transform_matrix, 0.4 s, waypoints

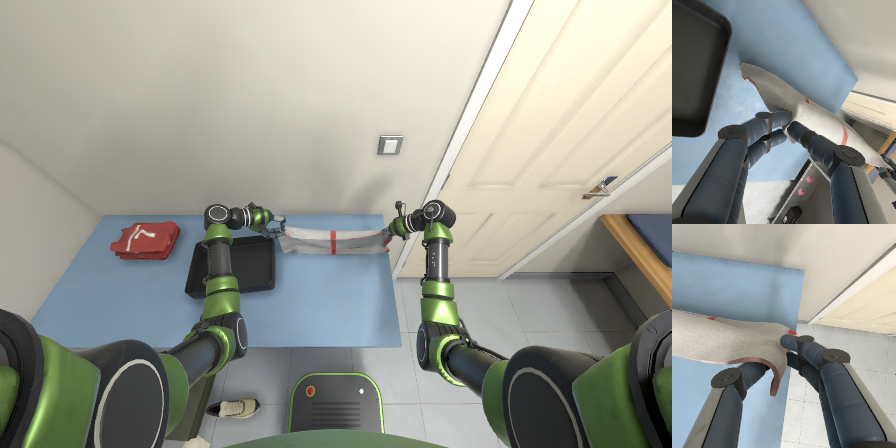R 625 -211 1060, 45 6 -89, 23 -97 5, 0, tips 0 -8 146, 12 5 147, -12 5 148. L 626 211 1060, 20 -41 -89, 41 -79 46, 0, tips 0 12 144, 12 -3 146, -12 -3 146. Base. Head 0 54. Camera 108 0 1820, 59 0 -81, 0 -100 0
right matrix: 0.864 0.229 0.448 0.625 0.225 -0.972 0.062 -0.211 0.450 0.047 -0.892 1.060; gripper: 0.000; thumb: 0.000 -0.008 0.146; index: 0.012 0.005 0.147; middle: -0.012 0.005 0.148
left matrix: 0.891 0.407 0.204 0.626 0.455 -0.790 -0.412 0.211 -0.006 0.459 -0.888 1.060; gripper: 0.000; thumb: 0.000 0.012 0.144; index: 0.012 -0.003 0.146; middle: -0.012 -0.003 0.146
base: 0.000 0.000 0.000
head: 0.001 0.943

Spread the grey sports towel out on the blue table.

right matrix: 0.858 0.252 0.447 0.578 0.252 -0.966 0.062 -0.211 0.448 0.060 -0.892 1.016; thumb: 0.000 0.024 0.125; index: 0.012 -0.020 0.133; middle: -0.012 -0.023 0.132
left matrix: 0.899 0.393 0.196 0.579 0.439 -0.797 -0.415 0.210 -0.007 0.459 -0.888 1.016; thumb: 0.000 -0.015 0.128; index: 0.012 0.018 0.133; middle: -0.012 0.018 0.133
